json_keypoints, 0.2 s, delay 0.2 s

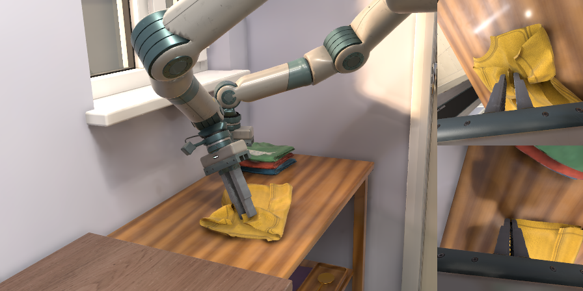R 576 112 795, 0 -1 -100, -82 -57 0, 3. L 383 252 806, -44 -4 -89, 90 1 -45, 17. Base. Camera -388 1034 1285, 71 -65 -27, -68 -73 -5
{"right": {"points": [576.1, 112.7, 914.6, 585.5, 118.6, 794.6, 566.5, 105.6, 794.7]}, "left": {"points": [436.4, 256.7, 913.6, 399.7, 251.8, 798.0, 366.4, 251.5, 814.6]}, "base": [0.0, 0.0, 0.000]}

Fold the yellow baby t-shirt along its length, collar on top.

{"right": {"points": [576.1, 112.2, 913.3, 585.2, 117.9, 793.3, 566.8, 105.4, 793.4]}, "left": {"points": [446.6, 254.9, 916.2, 411.7, 251.0, 799.9, 378.1, 250.9, 816.0]}, "base": [0.0, 0.1, 0.000]}
